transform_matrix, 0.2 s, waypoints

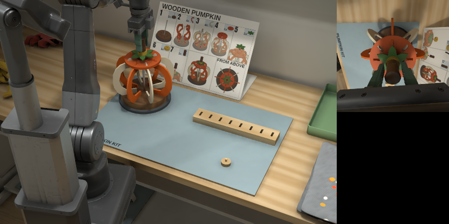R 536 -72 244, 0 0 -100, 98 -20 0, 38. Camera -962 -487 1137, 77 17 -61, 20 -98 -2
matrix: 0.199 0.980 0.000 0.536 0.980 -0.199 0.001 -0.072 0.001 0.000 -1.000 0.244; gripper: 0.038

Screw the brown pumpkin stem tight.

matrix: -0.309 0.951 -0.001 0.536 0.951 0.309 0.001 -0.072 0.001 -0.001 -1.000 0.243
